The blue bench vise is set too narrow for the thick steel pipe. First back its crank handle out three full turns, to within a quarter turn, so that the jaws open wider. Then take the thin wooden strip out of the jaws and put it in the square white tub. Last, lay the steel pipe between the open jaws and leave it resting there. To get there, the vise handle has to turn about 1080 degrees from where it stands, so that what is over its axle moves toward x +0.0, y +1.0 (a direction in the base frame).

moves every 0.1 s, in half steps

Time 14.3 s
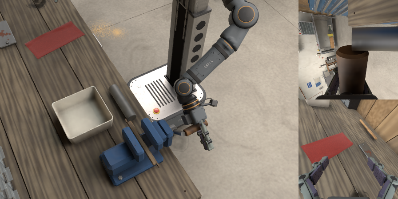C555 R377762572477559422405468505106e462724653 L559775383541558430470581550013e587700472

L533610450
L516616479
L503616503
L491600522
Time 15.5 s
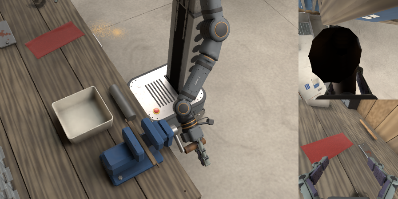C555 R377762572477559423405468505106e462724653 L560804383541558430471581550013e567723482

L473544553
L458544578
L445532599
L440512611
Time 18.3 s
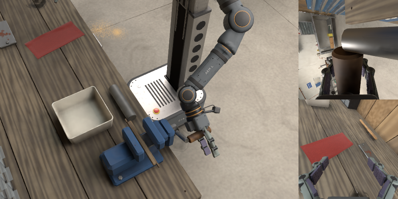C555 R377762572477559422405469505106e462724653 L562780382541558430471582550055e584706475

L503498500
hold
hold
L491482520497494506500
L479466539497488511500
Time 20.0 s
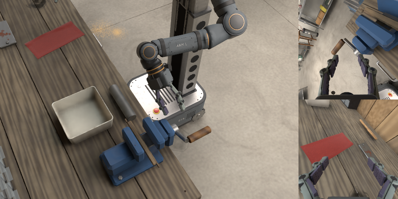C555 R377762572476559423405468505106e462724653 L525754412542573446417555509059e578708472

L414474523492468532500
L417480517492468532496
L420488512492466532500
L422494505493468531496
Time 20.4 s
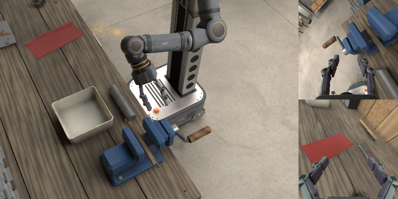C555 R377762572476559423405468505106e462724653 L510751415538578451408538489053e563720477

L425500499493468531500
L427506492492468529497
L430510489491468531500
L431512488492468532497
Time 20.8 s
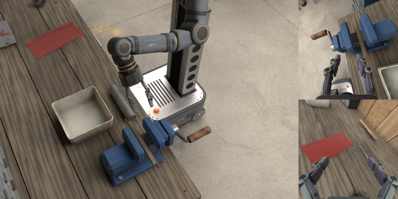C555 R376762572477559423405469505106e462724653 L497752413533583455407521469046e548724480

L433514487492468532500
L435514484493470531500
L447512487494474525500
R501498501 L459508492494480520500
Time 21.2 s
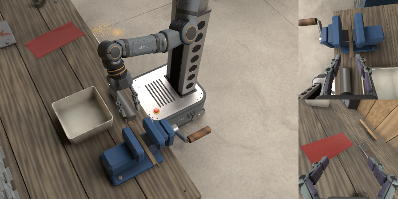C555 R376762572477559423405469505106e462724653 L486755411527586457412504453044e537724480

L476504495
L492500497498496507497
L500498500500500503497
L504498502501500501497
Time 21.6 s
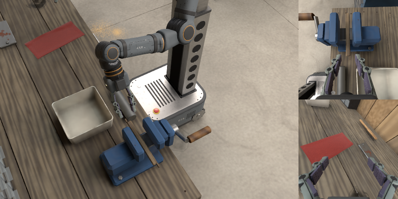C555 R376762572477559422405469505106e462724653 L484755410525587457414500450041e535724481

L504498502500500500500
hold
hold
L507514493500500500497
L513532485500498500492
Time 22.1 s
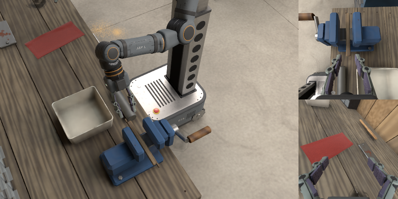C555 R376762572477559422405469505106e462724653 L484756410525587457414500450038e535724481

L519550474
L521558470
L519554474
L516542479
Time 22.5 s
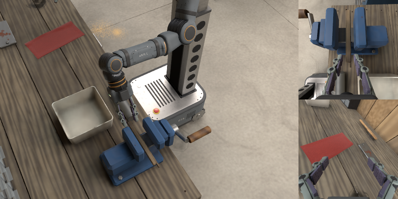C555 R376762572477559422405469505106e462724653 L487765405526587457414501449033e536724480

L509524489
hold
hold
L501498501499500501467
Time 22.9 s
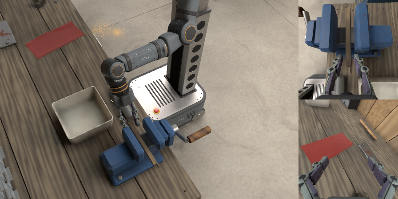C555 R376762572477559422405469505106e462724653 L488768404526587457414500449033e536723480

hold
hold
hold
hold
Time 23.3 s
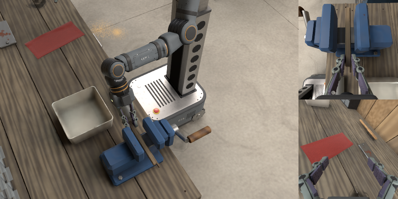C555 R376762572477559422405469505106e462724653 L488768404525587457414500449017e536724480

hold
hold
hold
L500476508
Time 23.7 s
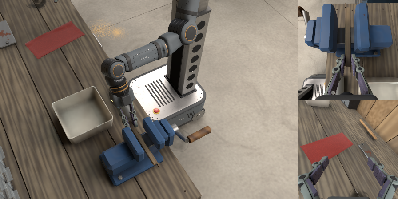C555 R376762572477559422405469505106e462724653 L488768404525587457414500449017e536724480

L495450515
L489416524
L481398532501504499500
L462404547504514499500
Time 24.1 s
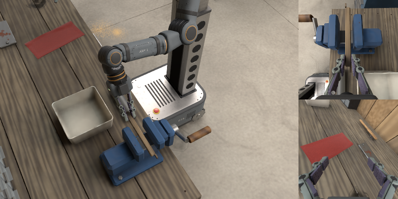C555 R377762572477559422405468505106e462724653 L485755408524587456413500450017e537723479

L443424562508526500500
L428456570511536500500
L424482571511542500500
L423502570511546500500
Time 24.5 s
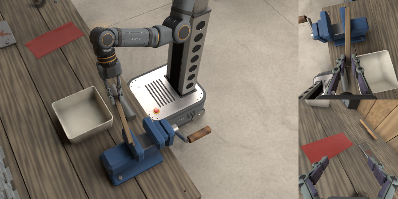C555 R376762572477559422405469505106e462724653 L473748419516589458405502470017e530724483

L426512567510546502500
L429520564511546503500
L431526564511544503500
L434532562513546502500
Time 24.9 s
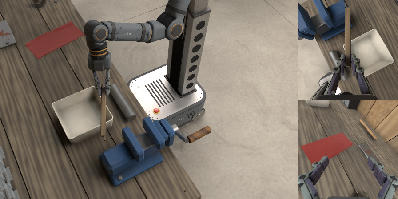C555 R376762572477559422405469505106e462724653 L460752431503592461400502497017e525728491

L436536560513546502500
L439538558511544503500
L443538553511540503500
L453530544508534503500
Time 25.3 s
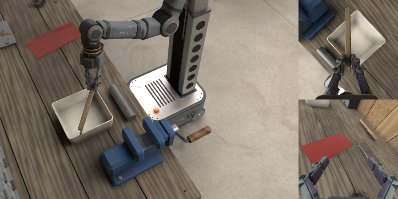C555 R376762572477559422405469505106e462724653 L450758440494594468403501523017e520729498

L466522531507526502500
L482510519
L494504508
hold
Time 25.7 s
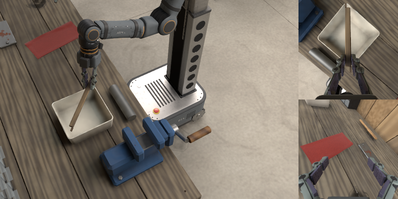C555 R376762572477559422405469505106e462724653 L446761444490595471405500531017e519730500

hold
L503498500
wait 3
L504498499
hold
hold
L500522500501500499500
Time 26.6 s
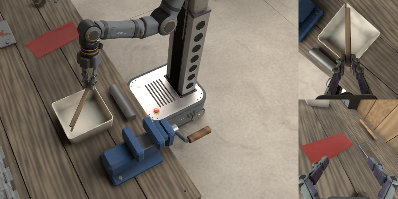C555 R376762572477559422405469505106e462724653 L446761443490595471405500531017e519730500

L499546501504500499500
L499574501
L499586501
L501580501
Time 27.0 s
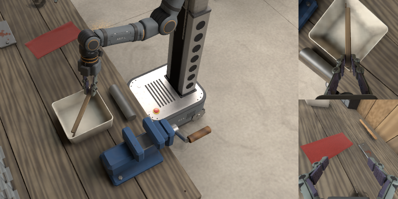C555 R376762572477559422405469505106e462724653 L445774443492596473405500531017e519730501

L503562500
L503536500
L503516500500500500510
L503502500500500500507
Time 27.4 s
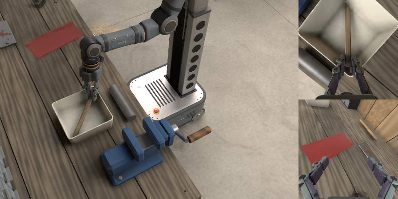C555 R376762572477559422405469505106e462724653 L445780443491596473405500531017e520731502

hold
L501498499
hold
hold
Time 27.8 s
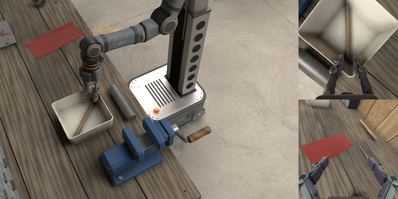C555 R376762572477559422405469505106e462724653 L445780443491596473405500531027e520730502

hold
hold
hold
L504476504
L505452509
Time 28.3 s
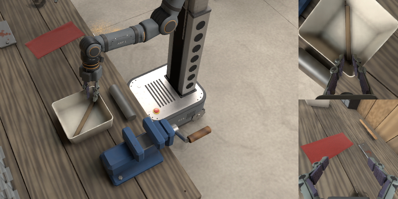C555 R376762572477559422405469505106e462724653 L445779443491596473405500531024e520730502

L509420513499496501500
L515408519497492500505
L526424519494480500500
L535456519493468498509
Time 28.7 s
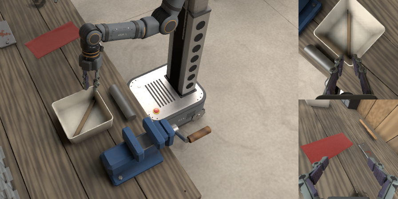C555 R376762572477559422405469505106e462724653 L447766446492595470404500527029e520731503

L542484515490460498500
L541498514489458497504
L542502513489456497500
L542502513487456498503
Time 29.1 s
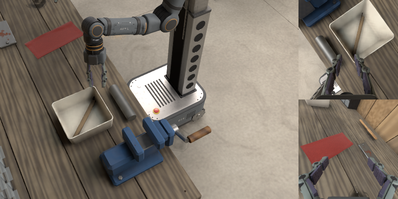C555 R376762572477559422405469505106e462724653 L454764449501593464400502503037e521733509

L543502514487456498500
L543502514487458498506
L542506515487458498500
L542516518490458498511
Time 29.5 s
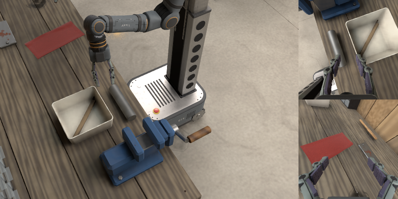C555 R376762572477559422405469505106e462724653 L461765451512590458403502477046e522735514

L540536522490460498500
L540554525490462498510
L533558524490470498500
L525546521493476498500
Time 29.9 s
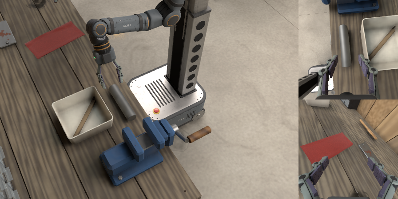C555 R376762572477559422405469505106e462724653 L467772455522587457411501455062e524736520

L514528512
hold
hold
hold
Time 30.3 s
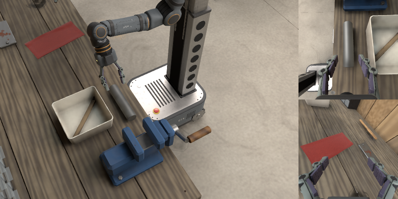C555 R376762572477559422405469505106e462724653 L469776457525587457413500450062e525736521

hold
L501512504
L498528507499498501497
L497546511
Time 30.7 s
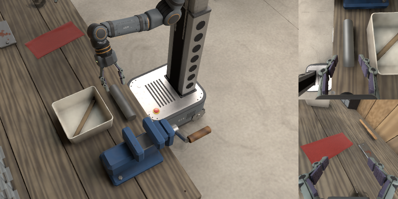C555 R376762572477559422405469505106e462724653 L468779457525587457414500449061e525736522

L494554511500498500496
L495550510
L497540506
L500522503
